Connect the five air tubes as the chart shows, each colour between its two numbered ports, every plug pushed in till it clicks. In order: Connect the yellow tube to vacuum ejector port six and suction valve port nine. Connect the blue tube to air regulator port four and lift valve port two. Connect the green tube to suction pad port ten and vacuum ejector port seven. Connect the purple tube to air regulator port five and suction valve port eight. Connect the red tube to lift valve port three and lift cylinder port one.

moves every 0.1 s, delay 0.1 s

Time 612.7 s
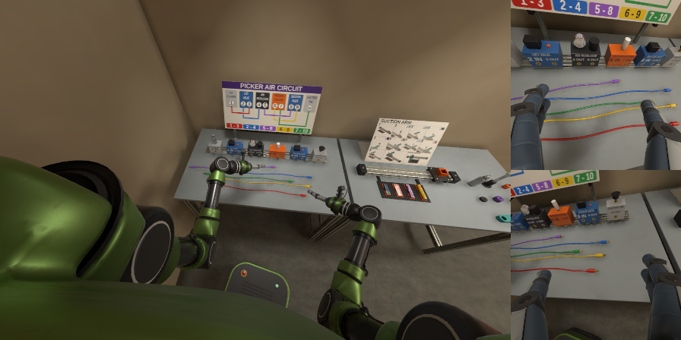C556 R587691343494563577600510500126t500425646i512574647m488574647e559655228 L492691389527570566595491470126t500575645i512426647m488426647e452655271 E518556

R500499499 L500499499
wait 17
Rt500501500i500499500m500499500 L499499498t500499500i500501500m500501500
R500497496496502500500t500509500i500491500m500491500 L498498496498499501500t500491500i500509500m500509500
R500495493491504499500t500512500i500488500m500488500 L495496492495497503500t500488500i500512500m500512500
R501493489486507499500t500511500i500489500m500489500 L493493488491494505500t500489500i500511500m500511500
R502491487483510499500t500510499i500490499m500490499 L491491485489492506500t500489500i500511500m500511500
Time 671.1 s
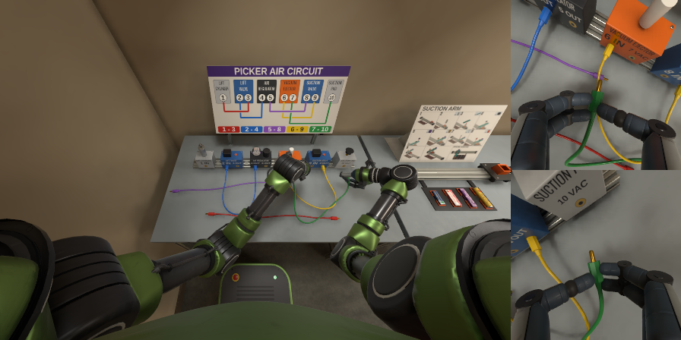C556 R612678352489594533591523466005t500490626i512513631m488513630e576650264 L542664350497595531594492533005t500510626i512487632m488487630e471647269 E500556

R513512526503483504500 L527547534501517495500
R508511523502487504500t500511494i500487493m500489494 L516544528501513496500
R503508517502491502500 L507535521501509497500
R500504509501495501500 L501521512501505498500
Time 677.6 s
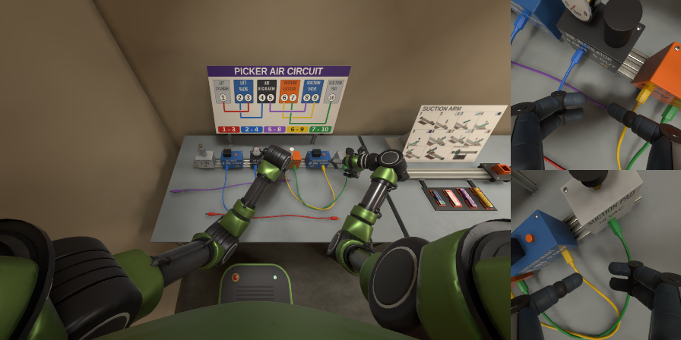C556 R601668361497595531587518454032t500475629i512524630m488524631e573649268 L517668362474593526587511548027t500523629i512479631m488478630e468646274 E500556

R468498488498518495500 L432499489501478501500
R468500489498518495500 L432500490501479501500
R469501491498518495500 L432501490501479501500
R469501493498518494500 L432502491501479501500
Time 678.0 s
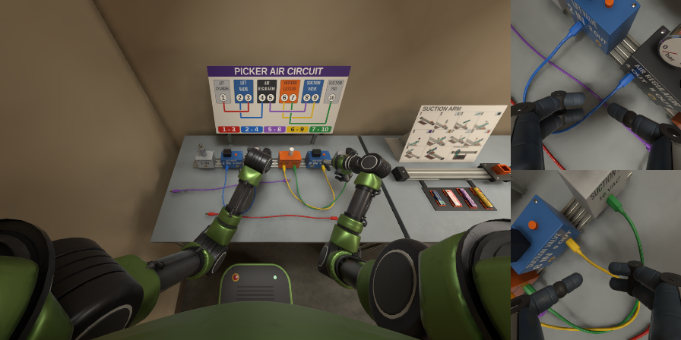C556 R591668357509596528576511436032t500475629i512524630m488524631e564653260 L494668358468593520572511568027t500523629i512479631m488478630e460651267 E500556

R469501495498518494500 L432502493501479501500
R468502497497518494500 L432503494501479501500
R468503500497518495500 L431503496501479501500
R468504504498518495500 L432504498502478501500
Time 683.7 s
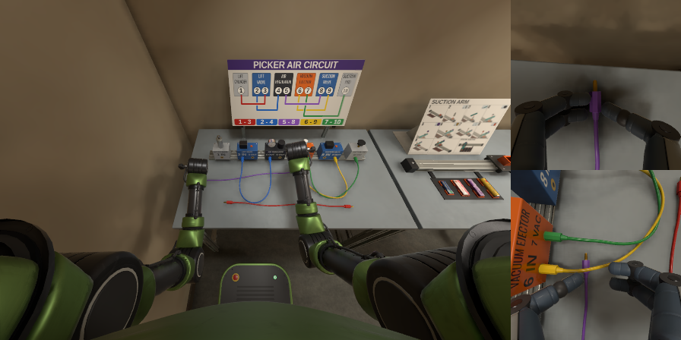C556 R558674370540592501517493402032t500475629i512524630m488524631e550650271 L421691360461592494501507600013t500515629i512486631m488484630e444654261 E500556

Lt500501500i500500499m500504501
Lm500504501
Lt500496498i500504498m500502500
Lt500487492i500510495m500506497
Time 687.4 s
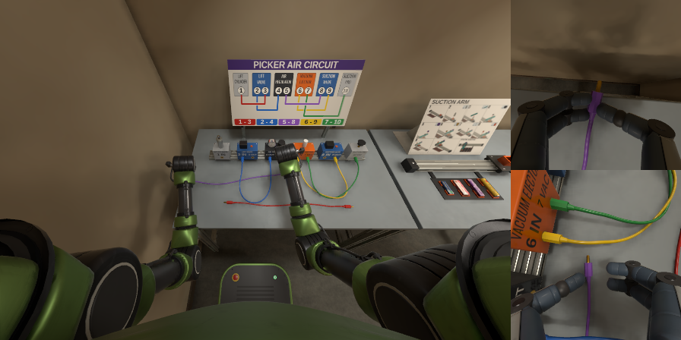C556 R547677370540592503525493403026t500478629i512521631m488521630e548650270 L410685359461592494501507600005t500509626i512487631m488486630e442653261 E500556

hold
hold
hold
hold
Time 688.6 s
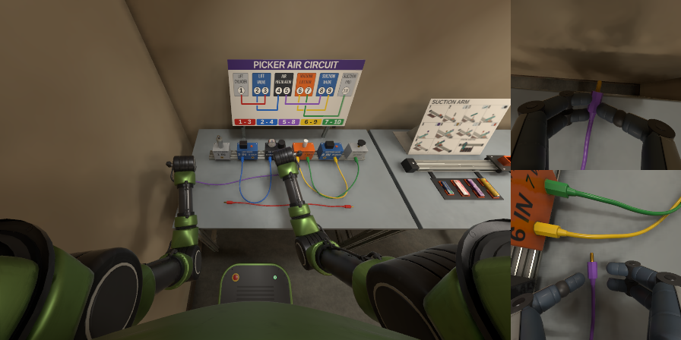C556 R546686372539592504525493404026t500478630i512521631m488521630e548650270 L410685359461592494501507600005t500509626i512487631m488486630e442653261 E500556

R500517500
R500510499
hold
Rm500500501
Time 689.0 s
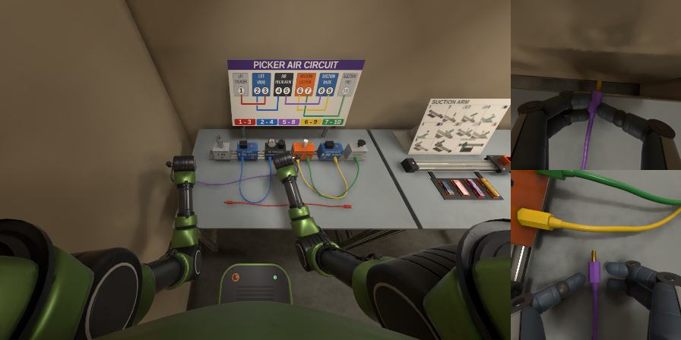C556 R546691373539592505526494404026t500478629i512521631m488521630e548651270 L410685359461592494501507600005t500509626i512487631m488486630e442653261 E500556

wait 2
Rt500504501i500495500m500496501
hold
Rt500505501i500495500m500496501
Rt500505500i500495500m500496501
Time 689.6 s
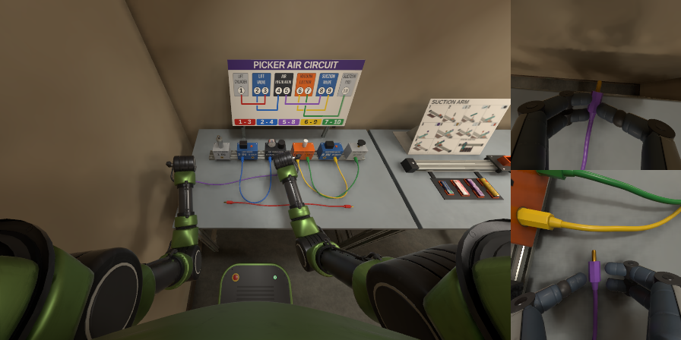C556 R546691373539592505526494404021t500481629i512518631m488519630e548651270 L410685359461592494501507600005t500509626i512487631m488486630e442653261 E500556

Rt500505500i500495500m500496501
Rt500505500i500495500m500496501
Rt500503500i500494499m500496501
Rt500499500i500499499m500496501
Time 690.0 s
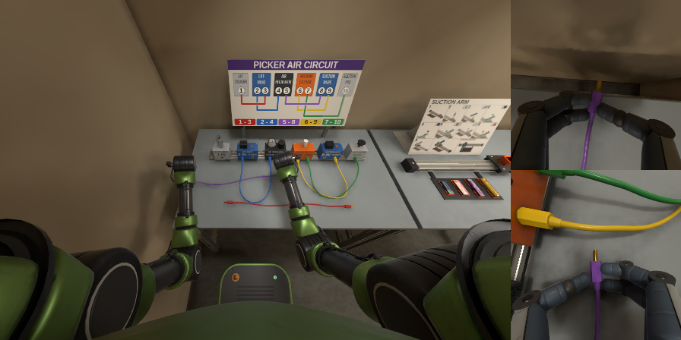C556 R546691373539592505526494404011t500486629i512514631m488515629e548651270 L410685359461592494501507600005t500509626i512487631m488486630e442653261 E500556

Rm500496501
Rt500501500i500498499m500501501
Rt500509496i500493497m500497499
Rt500516490i500488494m500492496
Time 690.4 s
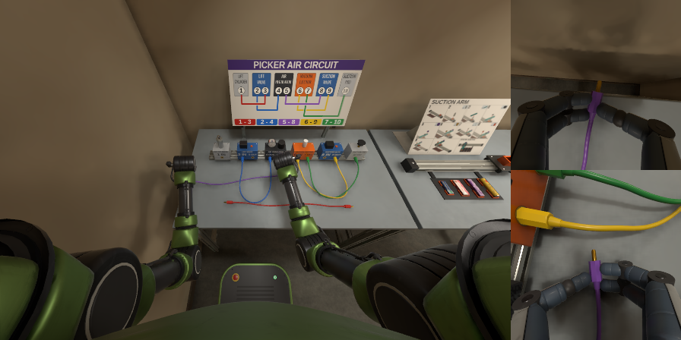C556 R546691373539592505526494404010t500485629i512513631m488512629e548651270 L410685359461592494501507600005t500509626i512487631m488486630e442653262 E500556

Rt500519485i500484490m500487493
Rt500518487
Rt500516489
Rt500514491i500483490
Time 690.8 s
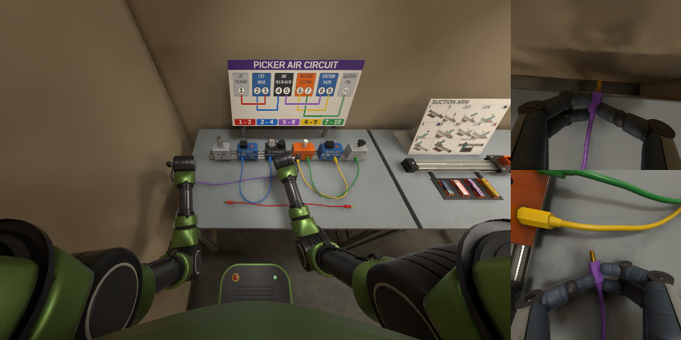C556 R546691373539592505526494404005t500490626i512513631m488513629e548651270 L410685359461592494501507600005t500509626i512487631m488486630e442653261 E500556

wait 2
R501499498 L500496499
R501494497 L500493498
R501485490 L500489494
R500475481t500513492i500484491m500487493 L501487488
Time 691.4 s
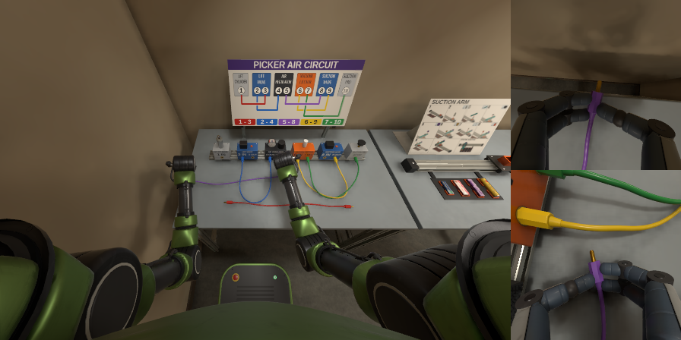C556 R546691372539592504526493404005t500490626i512513632m488513630e548651269 L410684358461592494501507600005t500509626i512487631m488486630e442653261 E500556

R500469465t500510495i500487493m500490495 L501485477
R499467453i500487492 L501484468
R499471443t500512493i500485491m500488493 L501483462
R499475439t500514491i500484490m500487492 L502483459
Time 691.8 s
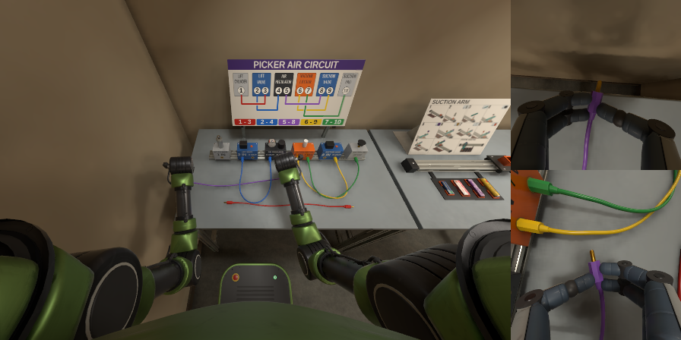C556 R546681363539592505526494404005t500490626i512513632m488513630e549653262 L410679352461592494501507600005t500509626i512487631m488486630e442654256 E500556

R500478437499499500500t500515490i500483489m500486492 L505482459500502500500
R501478437499497500500 L510479459500504500500t500489493i500513492m500511494
R504473443499494501500 L521473463500508499500t500487492i500515491m500512493
R508468452500490501500 L532467468500512498500t500486490i500516490m500513492
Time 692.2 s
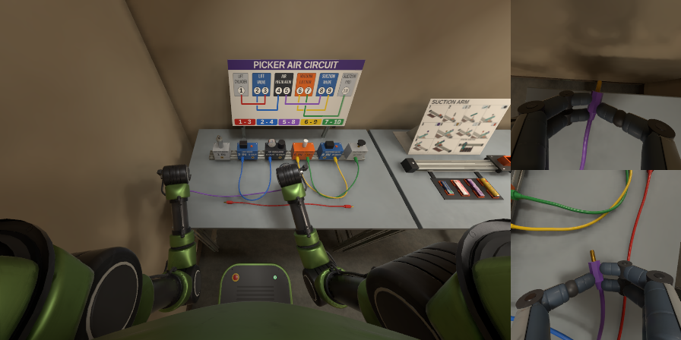C556 R545673342539592506527494404005t500490626i512513632m488513630e553655247 L411673339461592495503506600005t500509626i512487631m488486630e444655245 E500556

R512465469500486502500 L544465480501517497500t500485490i500517490m500514492
R516466485500484503500 L551466491501520497500
R519472500500483503500 L557472502501521496500
R522478509501484503500t500512493i500485491m500488493 L560478508501520496500
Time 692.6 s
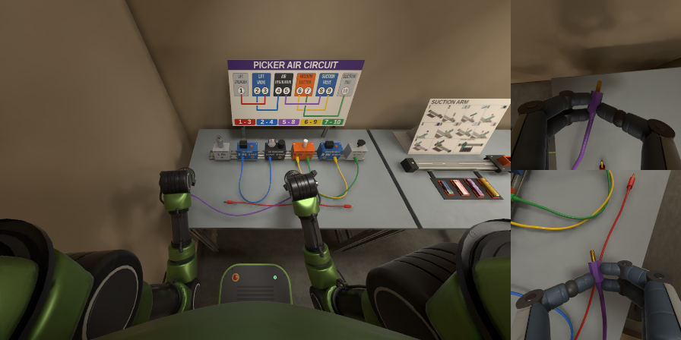C556 R549662330535593512541496409005t500491626i512513632m488513630e556656238 L424662331463593503521505598005t500509626i512487632m488486630e444656240 E500556

R524485513501484503500t500510494i500487492m500490494 L563485513501519496500
R526489515501485503500 L564489515501519497500
R527492516501486503500 L564492516501518497500
R527494517501486502500 L564494518501518497500
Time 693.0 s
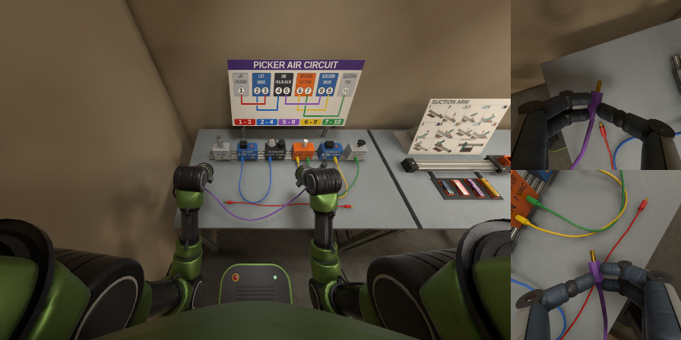C556 R556656334529594519558498419005t500490626i512513632m488513631e555656241 L445656335468594513543503590005t500509626i512487632m488486630e445656244 E500556

R527495518501487502500 L564496519501517496500
R527496519501487502500 L564497520501517496500
R527498519501487503500 L563498519501516496500
R527499519501487503500 L563499519501516497500
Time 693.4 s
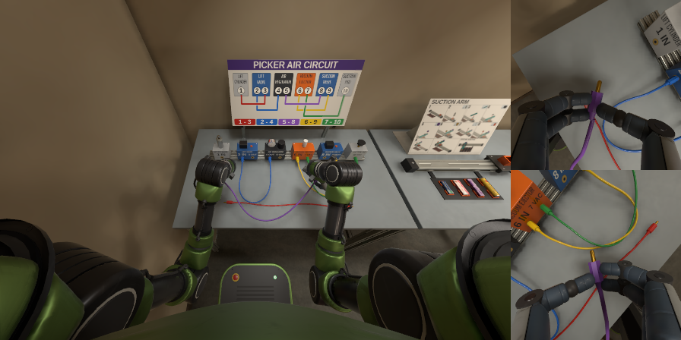C556 R565654340523594524570501429005t500490626i512513632m488513631e556655248 L467654341474595520561500580005t500509626i512487632m488486630e448655252 E500556

R527500520501487502500 L562500520501516497500
R527501521501487502500 L562501521502516497500
R527503522501487502500 L561503522502517496500
R527505523501487502500 L561505522501517496500
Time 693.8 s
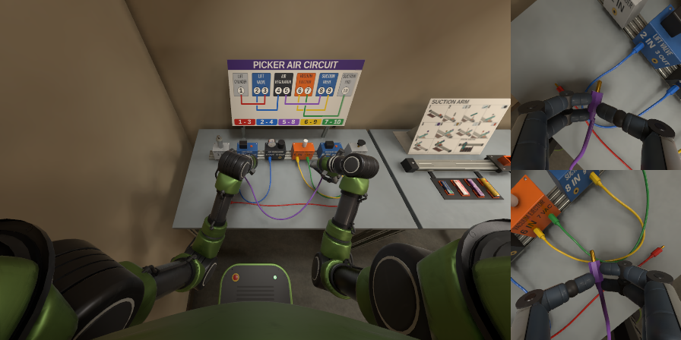C556 R574655348516595528581504441005t500490626i512513632m488513631e559654256 L488654348481595525574498567005t500509626i512487632m488486630e454653261 E500556

R526508523501486502500 L559508523501517496500
R525511525501486503500 L557511525501517497500
R524516526501485503500 L555516527502518496500
R523520528501485503500 L553521528502519496500
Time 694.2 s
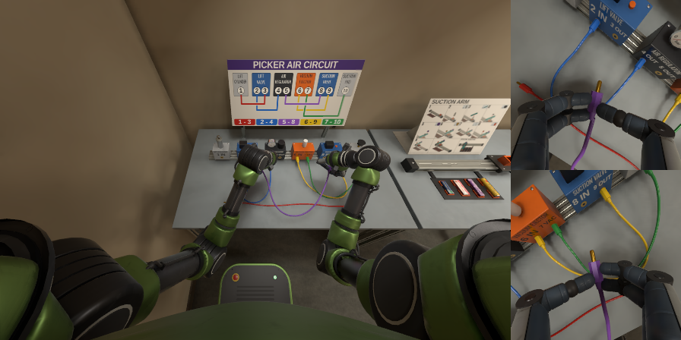C556 R583657356508595531589507455005t500490626i512513632m488513631e565652264 L509657356489595529586494551005t500509626i512487632m488486630e461650268 E500556

R522527529501485502500 L548528530502519496500
R519533531501485502500t500511494m500489494 L542534531502519496500
R515541532501486503500t500513492i500485491m500488493 L533542532502518496500
R511545531502486503500t500514491i500484490m500486492 L524546531502517496500
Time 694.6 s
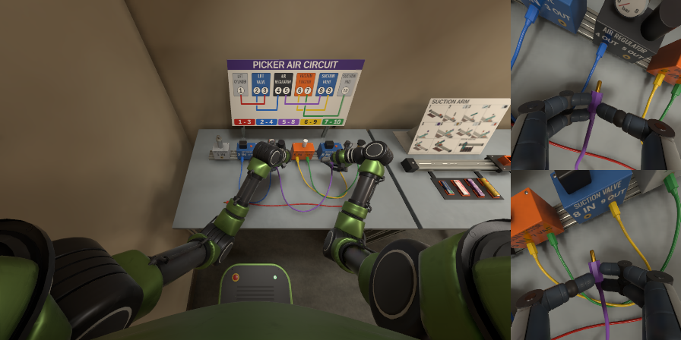C556 R591666366499595532595510472005t500490626i512513632m488513631e571648272 L527666366499595531595491530005t500509626i512487632m488486630e467646276 E500556

R506541525501489502500t500515490i500483489m500486491 L514542526502514497500
R503532518501492501500 L506533519501510497500
R500518509 L501520511
hold
